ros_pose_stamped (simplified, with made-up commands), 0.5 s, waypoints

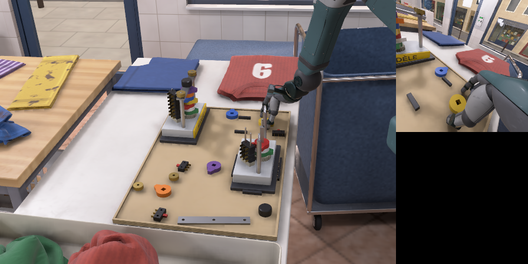R 132 -566 22, 35 -14 -93, -38 -92 -1, 40, tips 16 9 124, 15 84 125, 6 44 74. Base. Camera 932 547 805, -38 -77 -52, -88 48 -5
pose: {position: {x: 0.1324, y: -0.5660, z: 0.0225}, orientation: {x: 0.963, y: -0.191, z: 0.187, w: 0.034}}
gripper: {position: 0.0396}
thumb: {thumb_x: 0.0155, thumb_y: 0.0095, thumb_z: 0.1244}
index: {index_x: 0.0150, index_y: 0.0844, index_z: 0.1252}
middle: {middle_x: 0.0061, middle_y: 0.0436, middle_z: 0.0745}
base: {forward: 0.0000, left: 0.0000, turn_left: 0.000}

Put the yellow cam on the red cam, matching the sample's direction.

pose: {position: {x: 0.1316, y: -0.5651, z: 0.0213}, orientation: {x: 0.965, y: -0.186, z: 0.184, w: 0.034}}
gripper: {position: 0.0295}
thumb: {thumb_x: 0.0146, thumb_y: 0.0157, thumb_z: 0.1245}
index: {index_x: 0.0150, index_y: 0.0769, index_z: 0.1252}
middle: {middle_x: 0.0061, middle_y: 0.0436, middle_z: 0.0740}
base: {forward: -0.0001, left: 0.0000, turn_left: 0.000}
